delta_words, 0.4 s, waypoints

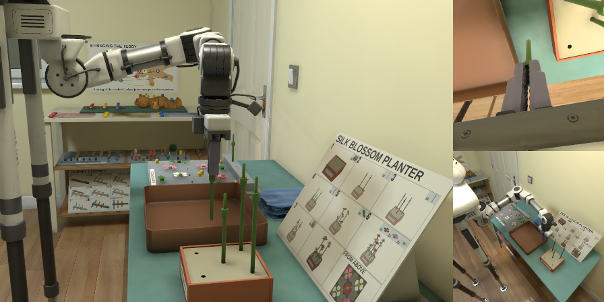R -22 252 897, -1 100 1, 20 1 -98, 5. Base. Camera 466, 1 23 97, 100 -2 0

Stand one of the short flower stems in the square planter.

R left 5 down 22 near 161 tipaway 0 close 5 B500500500
